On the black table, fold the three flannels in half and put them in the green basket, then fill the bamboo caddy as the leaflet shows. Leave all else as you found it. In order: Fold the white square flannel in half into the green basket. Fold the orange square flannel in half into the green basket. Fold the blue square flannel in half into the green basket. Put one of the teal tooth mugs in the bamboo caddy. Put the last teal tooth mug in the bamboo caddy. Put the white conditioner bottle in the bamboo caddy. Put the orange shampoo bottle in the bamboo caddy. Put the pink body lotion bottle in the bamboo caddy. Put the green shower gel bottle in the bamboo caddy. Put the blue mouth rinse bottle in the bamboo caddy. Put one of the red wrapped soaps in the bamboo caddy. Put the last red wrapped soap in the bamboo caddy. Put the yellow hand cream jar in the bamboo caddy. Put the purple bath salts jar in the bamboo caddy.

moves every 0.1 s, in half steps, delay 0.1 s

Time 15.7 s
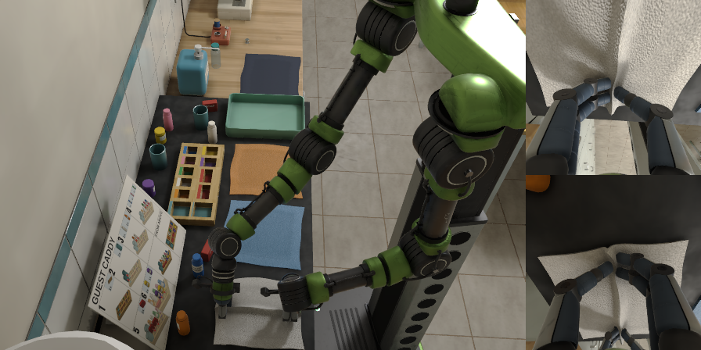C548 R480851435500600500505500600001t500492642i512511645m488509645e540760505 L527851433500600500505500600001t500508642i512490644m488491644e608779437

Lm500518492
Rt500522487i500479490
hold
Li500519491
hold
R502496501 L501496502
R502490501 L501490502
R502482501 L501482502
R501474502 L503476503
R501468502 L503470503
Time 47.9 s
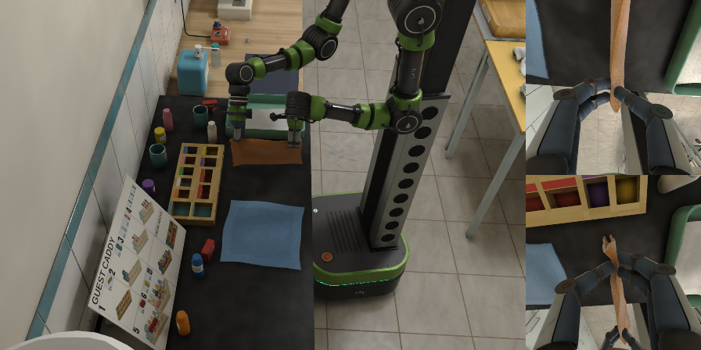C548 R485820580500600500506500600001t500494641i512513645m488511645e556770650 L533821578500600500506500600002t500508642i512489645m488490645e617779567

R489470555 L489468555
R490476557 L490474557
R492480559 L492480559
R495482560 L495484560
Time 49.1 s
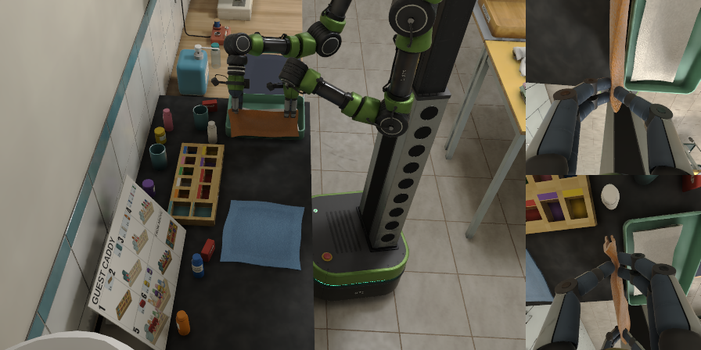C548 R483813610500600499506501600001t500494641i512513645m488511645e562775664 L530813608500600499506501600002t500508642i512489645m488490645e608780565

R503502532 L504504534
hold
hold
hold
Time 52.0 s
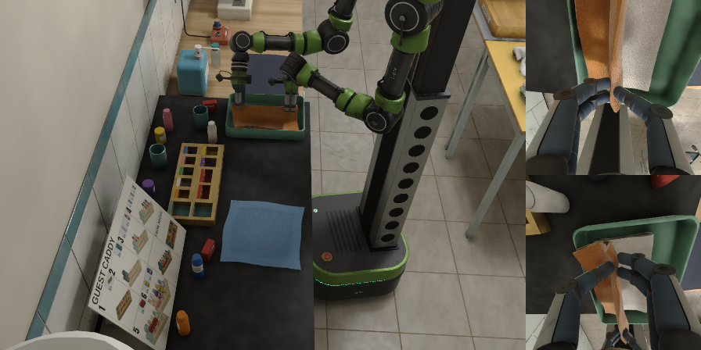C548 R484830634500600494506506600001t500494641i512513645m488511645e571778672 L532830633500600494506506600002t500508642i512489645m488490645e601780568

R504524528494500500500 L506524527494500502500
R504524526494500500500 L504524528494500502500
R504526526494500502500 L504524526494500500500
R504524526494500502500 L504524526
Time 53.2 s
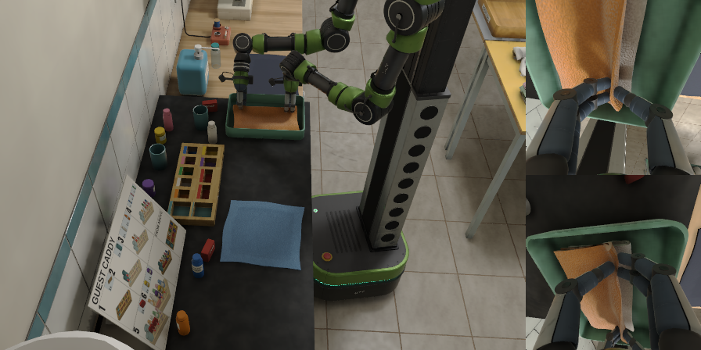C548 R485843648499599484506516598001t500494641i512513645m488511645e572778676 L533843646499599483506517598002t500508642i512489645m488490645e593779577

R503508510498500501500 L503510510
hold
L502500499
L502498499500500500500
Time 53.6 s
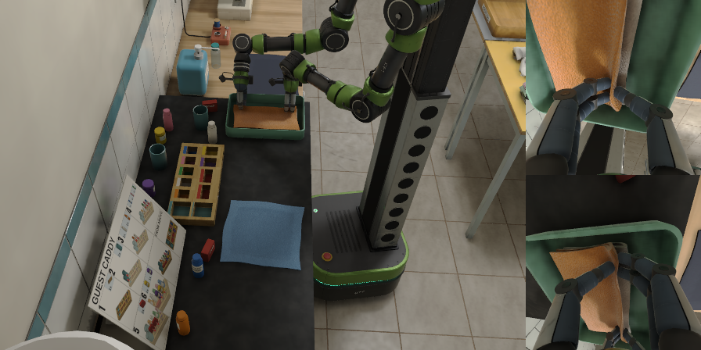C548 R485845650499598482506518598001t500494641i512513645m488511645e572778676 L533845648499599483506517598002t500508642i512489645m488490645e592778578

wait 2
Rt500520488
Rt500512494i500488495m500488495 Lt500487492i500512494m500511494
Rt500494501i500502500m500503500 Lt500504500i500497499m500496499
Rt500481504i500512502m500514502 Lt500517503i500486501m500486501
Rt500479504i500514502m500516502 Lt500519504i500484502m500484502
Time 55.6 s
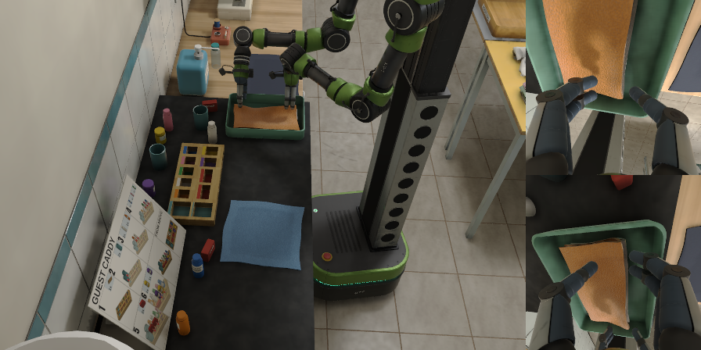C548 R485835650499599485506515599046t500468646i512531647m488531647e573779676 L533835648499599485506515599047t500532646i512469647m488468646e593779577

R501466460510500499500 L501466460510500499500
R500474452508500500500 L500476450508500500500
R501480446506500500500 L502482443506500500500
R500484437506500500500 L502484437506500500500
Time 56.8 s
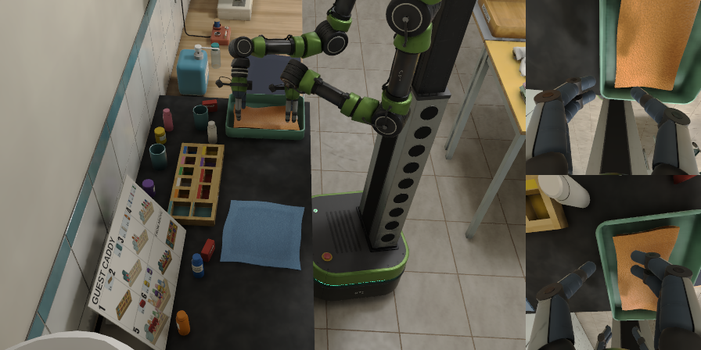C548 R485827622500600497506503600050t500466646i512532647m488532647e568777669 L533827619500600496506504600049t500534646i512467647m488467646e608780564

R504500436501500502500 L502504437
R504502436 L502502435
R504504436 L504504436500500500500
R502504437500500500500 L504506436
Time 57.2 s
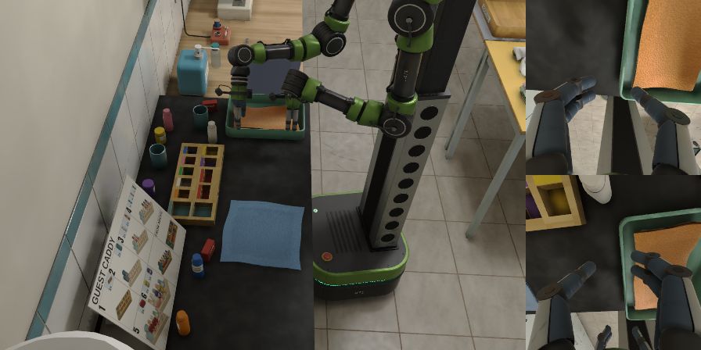C548 R485828609500600498506502600050t500466646i512532647m488532647e565776664 L533828607500600498506502600049t500534646i512467647m488467646e614779563

R504506436 L504506436
R502506437502500499500 L504508436500500500500
R504510436 L502508437
R505510438 L502510437
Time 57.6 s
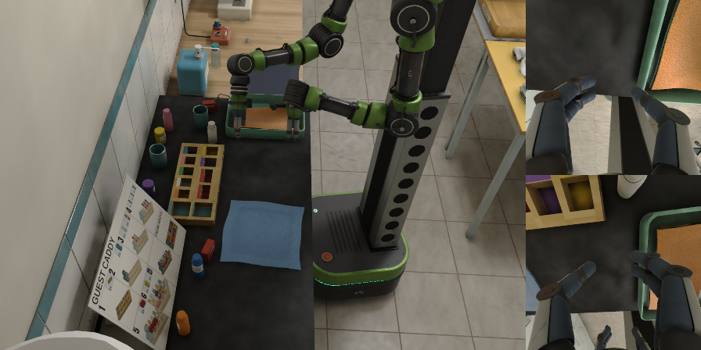C548 R486829599500600498506502600050t500466646i512532647m488532647e562775660 L533829597500600498506502600049t500534646i512467647m488467646e617779564

R505510440 L503512439500500500500
R504510443 L504512443
R503512447 L505512446
R503512453501500502500 L504512451500500500500
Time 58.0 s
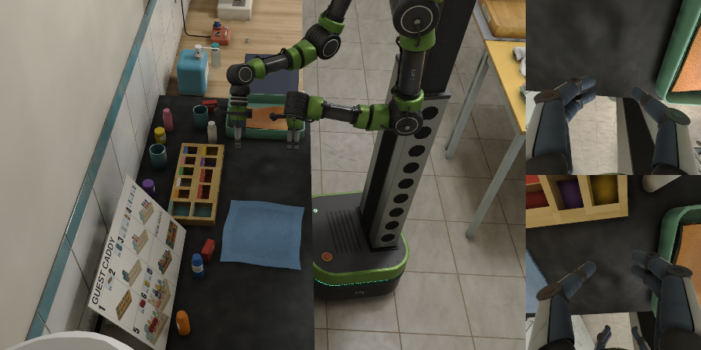C548 R486831587500600499506501600050t500466646i512532647m488532647e558772654 L533831585500600499506501600049t500534646i512467647m488467646e619779566

R504512457 L503512455
R503510462 L503512462
R505508467500500500500 L503510468500500500500
R503508474 L502508472
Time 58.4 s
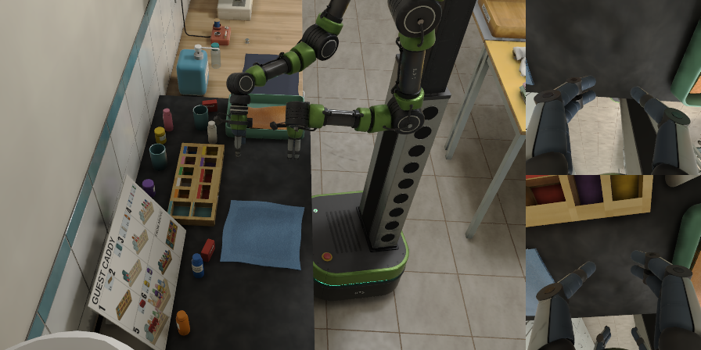C548 R486834580500600500506500600050t500466646i512532647m488532647e556770650 L534834577500600499506501600049t500534646i512467647m488467646e619779568

R502506479 L502506479
R502504487500500500500 L502504487
hold
hold
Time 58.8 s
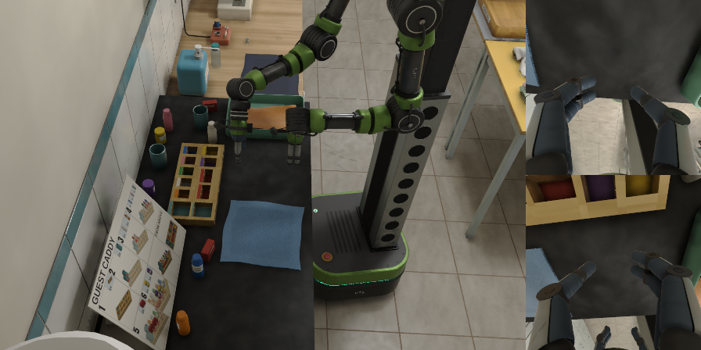C548 R486835576500600500506500600050t500466646i512532647m488532647e554769648 L534835574500600500506500600049t500534646i512467647m488467646e618779568

hold
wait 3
R501498504 L501498504
hold
hold
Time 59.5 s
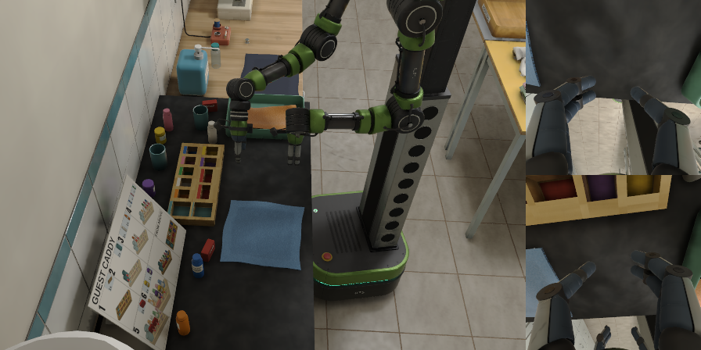C548 R486835576500600500506500600050t500466646i512532647m488532647e554769648 L534835574500600499506501600049t500534646i512467647m488467646e618779568

hold
B500501500
B501506500
B503515500
B505526500
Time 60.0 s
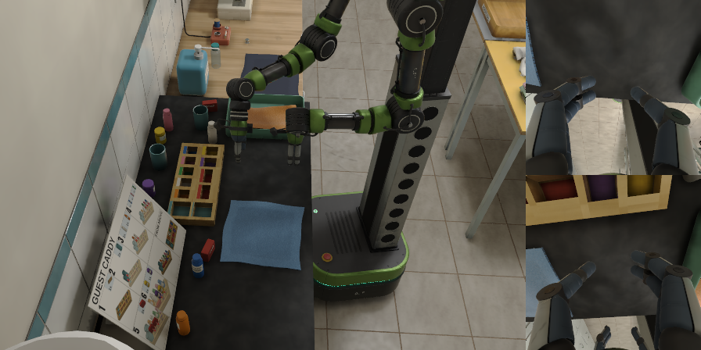C548 R486835575500600499506501600050t500466646i512532647m488532647e554769645 L534834572500600499506501600049t500534646i512467647m488467646e618779566

B507537500
B509546500
B511553500
B511558500
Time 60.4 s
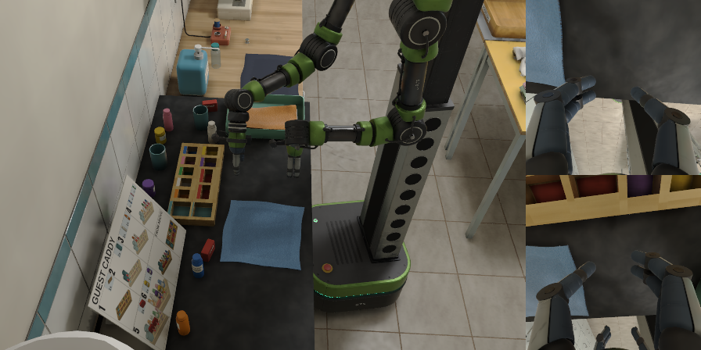C548 R485835559500600500506500600050t500466646i512532647m488532647e553769632 L533835556500600499506501600049t500534646i512467647m488467646e617779553

B511560500
B512561500
B512560500
B511557500
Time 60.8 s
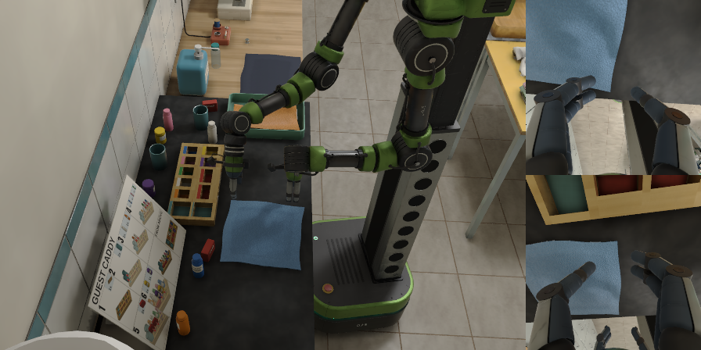C548 R484835529500600500506500600050t500466646i512532647m488532647e552769601 L531835526500600499506501600049t500534646i512467647m488467646e616779521

B510551500
B509545500
B507536500
B505526500
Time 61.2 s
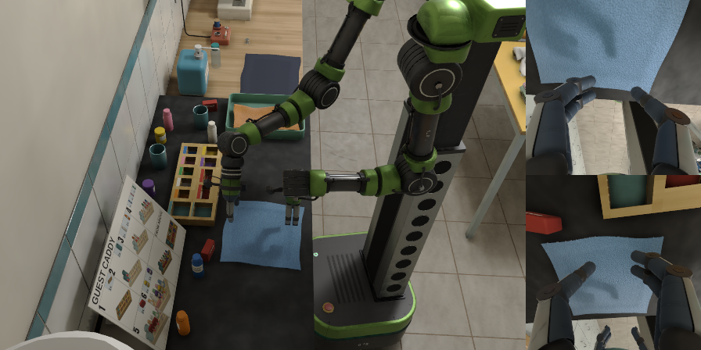C548 R482835509500600500506500600050t500466646i512532647m488532647e551769581 L530835506500600500506500600049t500534646i512467647m488467646e614779501

B503515500
L502498508
hold
hold
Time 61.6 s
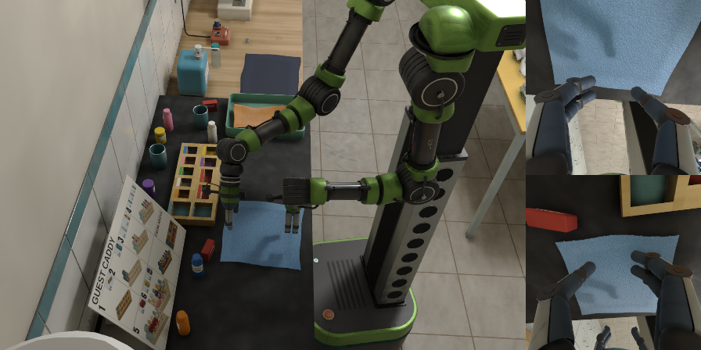C548 R482835505500600500506500600050t500466646i512532647m488532647e551769577 L530835502500600500506500600049t500534646i512467647m488467646e614779497

hold
hold
hold
hold
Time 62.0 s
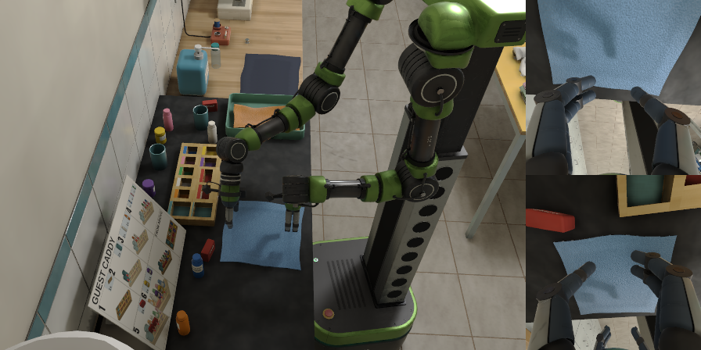C548 R482835506500600500506500600050t500466646i512532647m488532647e550769577 L530835503500600499506501600049t500534646i512467647m488467646e614779497

hold
hold
hold
R503504503 L502504501
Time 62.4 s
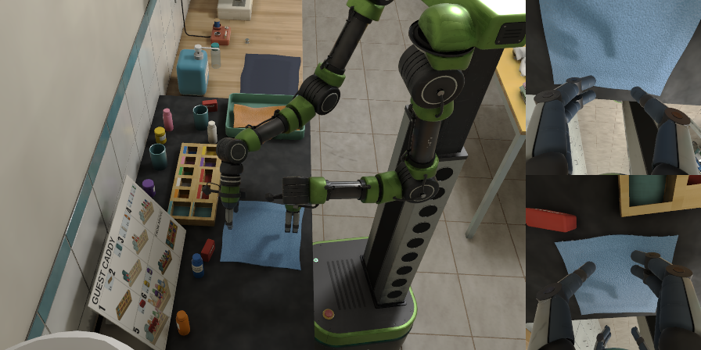C548 R482835505500600500506500600050t500466646i512532647m488532647e550769577 L530835503500600499506500600049t500534646i512467647m488467646e614779497

R503510503500502500500 L502512499500502500500
R504520505 L503520497
R504526505500504500500 L503526495500504500500
R504532507500506500500 L505532494500504500500
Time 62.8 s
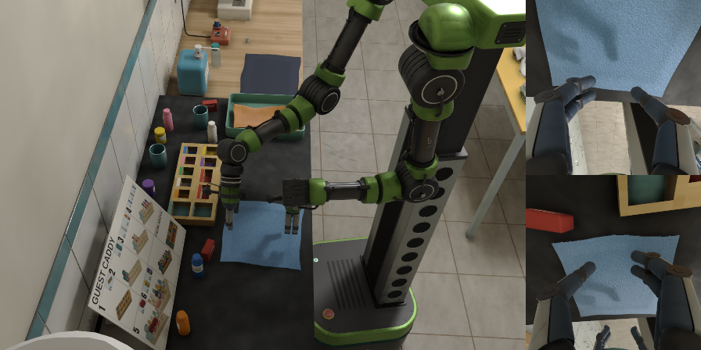C548 R482838506500600500507500600050t500466646i512532647m488532647e551769577 L530838502500600500507500600049t500534646i512467647m488467646e614779497

R506536507500506500500 L503536497500506500500
R506540507500506500500 L503540497500506500500
R506540505500506500500 L502540499
R503538503 L504538499501504502500
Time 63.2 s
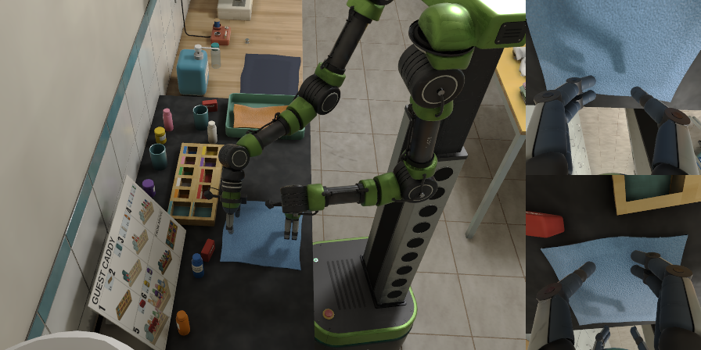C548 R483845507501600500511500599050t500466646i512532647m488532647e551769577 L530845502501600500511500599049t500534646i512467647m488467646e613779497

R501532502 L502534501
R501526502 L502526499
R501520502 L502520501
hold
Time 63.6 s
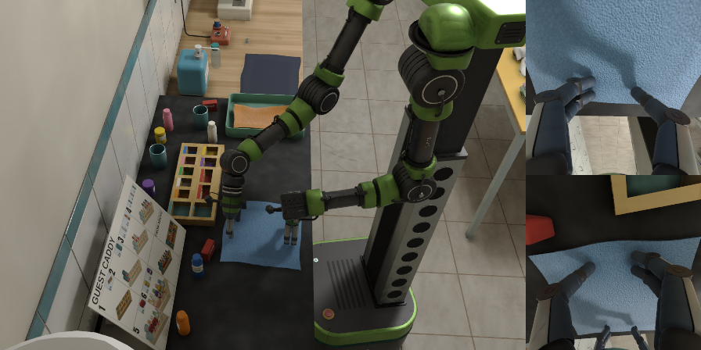C548 R483850507500600500512500599050t500466646i512532647m488532647e549768576 L530850501500600500512500599049t500534646i512467647m488467646e612779497

R502504501 L501504502
Rm500501500
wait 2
Ri500501500
Rm500501500 Li500499500
R502502501m500501500 L501502502t500501500
R502506501t500501500i500499500m500499500 L501504502t500499500i500501500
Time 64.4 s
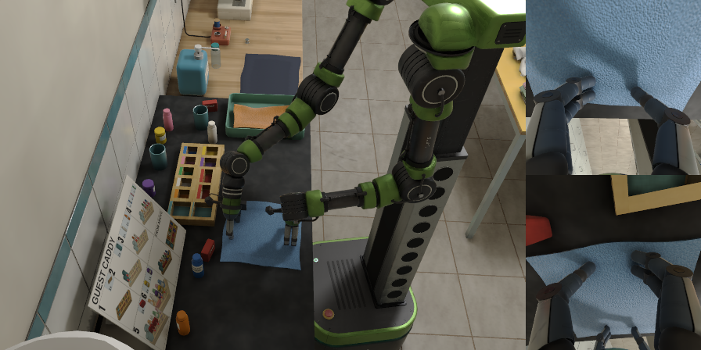C548 R483850507500600500512500599050t500466646i512533647m488533647e549768576 L530850501500600500512500599050t500534646i512467647m488467646e612779497

Rt500505499i500496499m500496499 Lt500495499i500504500m500504500
Rt500509498i500493499m500493499 L501504502t500490498i500507499m500507499
Rt500511497i500491498m500491498 Lt500487497i500510498m500510498
Rt500508498i500492499m500492499 Lt500491498
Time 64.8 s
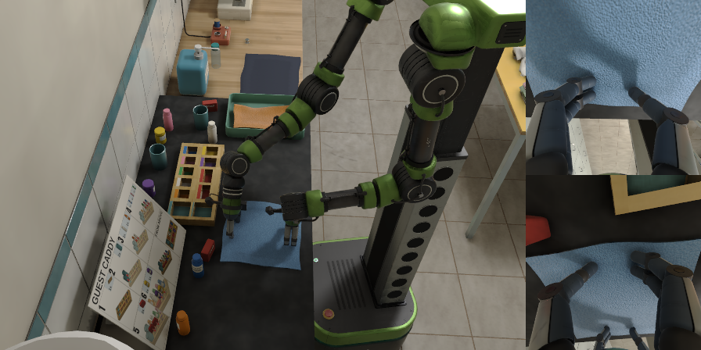C548 R483851507500600500511499599044t500471645i512532646m488531646e549767576 L530851501500600500511500599043t500528644i512469646m488468646e612779497

R502502499498500501500t500503500i500494500 Lt500497500m500507500
Rt500500501m500496500 Li500503500
Rt500498501i500496500m500498500 Lt500502501i500500501m500502501
Rt500496501i500498500m500501500 Lt500505501i500497501m500499500
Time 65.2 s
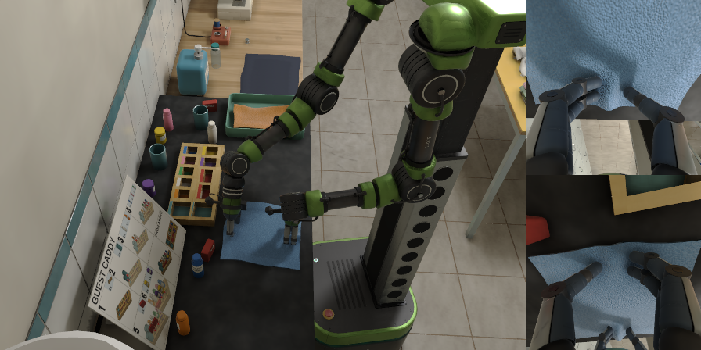C548 R483851507500600501511499599036t500476644i512530646m488527646e549768576 L530851501500600500512501599032t500523644i512476645m488473646e612779497

Rt500494501i500499500m500503500 Lt500508501i500495501m500497500
Rm500503501 Lt500507501i500495501
Rt500495501m500503501 Lt500506501i500494501m500497501
Rt500499501i500497500m500501501 Lt500502501i500497501m500498501
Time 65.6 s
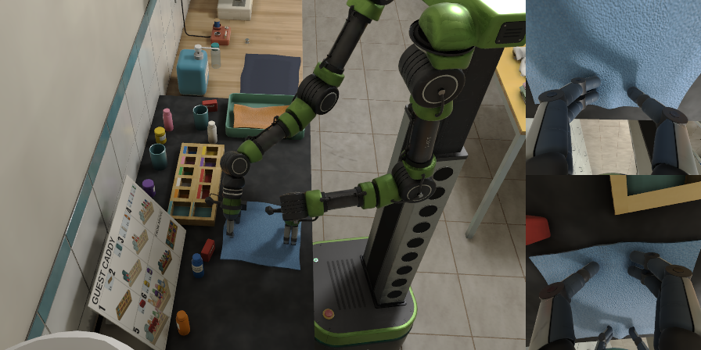C548 R483851507500600500511500599041t500471645i512531646m488528646e549768576 L530851502500600500512500599039t500529645i512474646m488472646e612779497

Rt500504500m500498500 Lt500496500i500502500m500502500
Rt500511498i500492499m500493499 Lt500491498i500506499m500505499
Rt500517495i500487497m500488497 Lt500488497i500508499m500508499
Rt500517495i500485497m500486497 Lt500488496i500510498m500510498
Rt500510497 Lt500491498
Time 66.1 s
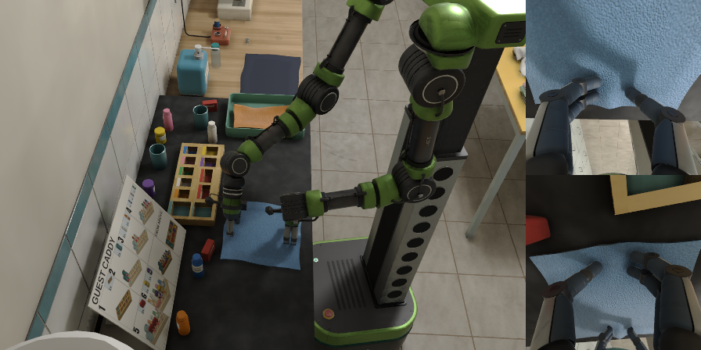C548 R483851507500600500511500599025t500482643i512527645m488522645e549768576 L530851501500600500512500599028t500521643i512477645m488475645e612779497

Rt500502500i500492499m500495500 Lt500497500i500505499m500506499
Rt500498502i500496500m500499501 Lt500501501i500502500m500503500
Rt500495502i500499501m500502501 Lt500504502i500500501m500500501
Rt500491503i500502502m500506502 Lt500507503i500496502m500498502
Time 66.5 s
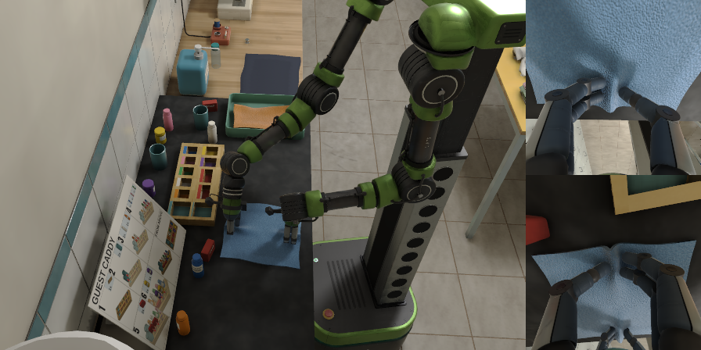C548 R483851507500600500511500599015t500486642i512520645m488516644e549768576 L530851501500600500512500599019t500517643i512482645m488480645e612779497

Rt500489503i500504502m500508502 Lt500508503i500494502m500496502
Rt500489503m500509502 Lt500508502
Rt500491503i500505502m500508502 Lt500507501i500494501m500496501
Rt500494502i500503502m500505502 Lt500505501i500496501m500497501
